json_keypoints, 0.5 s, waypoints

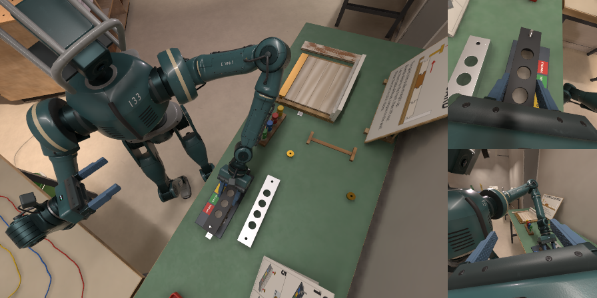R 321 -64 1193, -30 95 -7, 92 31 25, 110. L 437 192 881, 40 -55 -73, -81 -58 -1, 54. Base. Camera 616 209 1663, -43 6 -90, 39 91 -13
{"right": {"points": [356.9, -177.8, 1201.8, 260.9, -83.9, 1177.4, 380.2, -43.5, 1209.6]}, "left": {"points": [389.1, 257.8, 969.1, 407.4, 170.1, 881.2, 467.1, 213.0, 881.7]}, "base": [0.0, 0.0, 0.000]}

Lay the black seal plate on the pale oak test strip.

{"right": {"points": [356.1, -177.6, 1202.2, 260.1, -83.8, 1177.8, 379.4, -43.4, 1209.9]}, "left": {"points": [389.6, 257.2, 964.4, 413.8, 173.8, 876.5, 461.5, 208.1, 876.8]}, "base": [0.0, -0.1, 0.000]}
